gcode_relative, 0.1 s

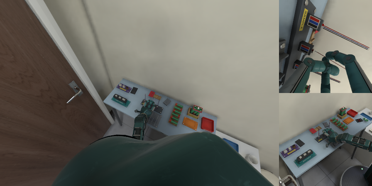R 384 -371 75, 46 -88 -10, -4 -13 99, 9, tips 0 22 119, 8 5 150, -6 4 150. Base. Head -35 55. Camera 89 -41 824, 47 -33 -82, -57 -82 0

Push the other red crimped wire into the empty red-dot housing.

G91 G1 X0.7 Y-0.6 Z-0.2 A0.0 B0.0 C0.0 S0.0
